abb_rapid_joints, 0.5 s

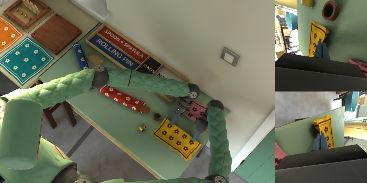R joints 70 45 -95 76 104 -107 -58, 718 -381 34, -71 0 -70, -70 0 71, 2. L joints 67 -5 -89 50 107 -103 -34, 719 -234 35, -71 0 -70, 70 -1 -71, 2. Torso joints 735. Base. Camera 16 -562 1809, 36 30 -88, 64 -77 0
T_ROB_R: MoveAbsJ [69.8,45.3,-94.6,76.2,103.9,-106.7,-57.8], vmax, fine, tool0;
T_ROB_R: g_MoveTo 1.9;
T_ROB_L: MoveAbsJ [66.5,-5.2,-88.7,49.5,106.9,-102.8,-33.6], vmax, fine, tool0;
T_ROB_L: g_MoveTo 1.9;
Set_torso [734.6];
Set_base [0.0,0.0,0.0];

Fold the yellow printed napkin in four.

T_ROB_R: MoveAbsJ [69.2,43.5,-94.7,72.9,103.5,-107.2,-59.0], vmax, fine, tool0;
T_ROB_R: g_MoveTo 0.0;
T_ROB_L: MoveAbsJ [66.2,-6.8,-88.9,45.5,106.3,-103.3,-36.1], vmax, fine, tool0;
T_ROB_L: g_MoveTo 2.8;
